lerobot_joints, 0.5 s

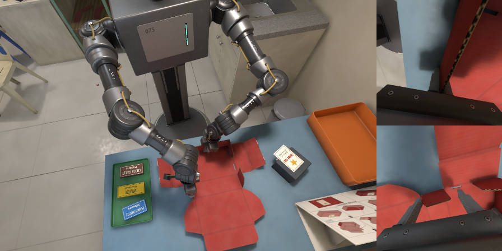R joints 85 -1 -121 53 -61 13 65, 614 -90 825, 1 0 -100, -99 11 -1, 87. L joints 67 17 -98 91 -61 -16 62, 455 46 777, -2 -25 -97, 99 -11 1, 3. Torso joints 775. Base. Camera 810 -105 1717, -48 10 -87, 31 95 -6
{"right_j1.pos": 84.6, "right_j2.pos": -1.2, "right_j3.pos": -121.2, "right_j4.pos": 52.9, "right_j5.pos": -61.1, "right_j6.pos": 13.2, "right_j7.pos": 65.3, "right_grip.pos": 79, "left_j1.pos": 67.1, "left_j2.pos": 16.6, "left_j3.pos": -98.0, "left_j4.pos": 91.2, "left_j5.pos": -61.3, "left_j6.pos": -16.2, "left_j7.pos": 62.0, "left_grip.pos": 2, "t1.pos": 775.4, "forward.pos": 0.0, "left.pos": 0.0, "turn_left.pos": 0.0}

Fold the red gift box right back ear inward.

{"right_j1.pos": 86.9, "right_j2.pos": 4.4, "right_j3.pos": -115.5, "right_j4.pos": 70.2, "right_j5.pos": -64.5, "right_j6.pos": 5.9, "right_j7.pos": 75.0, "right_grip.pos": 78, "left_j1.pos": 66.4, "left_j2.pos": 16.2, "left_j3.pos": -98.3, "left_j4.pos": 89.5, "left_j5.pos": -60.5, "left_j6.pos": -15.7, "left_j7.pos": 60.8, "left_grip.pos": 0, "t1.pos": 774.3, "forward.pos": -0.2, "left.pos": 0.0, "turn_left.pos": 0.0}
